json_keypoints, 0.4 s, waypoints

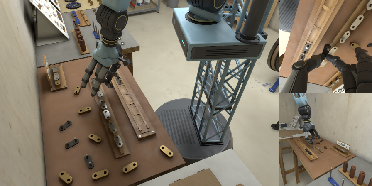R 503 205 86, 18 -6 -98, 68 73 8, 3, tips 0 -15 176, 30 99 175, 0 11 178, -30 100 175. Camera 404 949 672, -4 -74 -67, -100 6 -1
{"arm": {"points": [481.8, 211.8, 204.4, 495.1, 196.3, 85.6, 510.5, 212.7, 87.3], "thumb": [0.0, -14.8, 175.6], "index": [30.3, 99.3, 175.0], "middle": [0.0, 11.0, 177.8], "ring": [-30.3, 99.9, 174.6]}}

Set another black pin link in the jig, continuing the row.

{"arm": {"points": [421.9, 206.9, 197.1, 431.3, 188.2, 78.5, 447.7, 199.5, 79.7], "thumb": [0.0, -6.4, 171.8], "index": [30.3, 99.0, 175.1], "middle": [0.0, -2.7, 171.6], "ring": [-30.3, 99.6, 174.8]}}
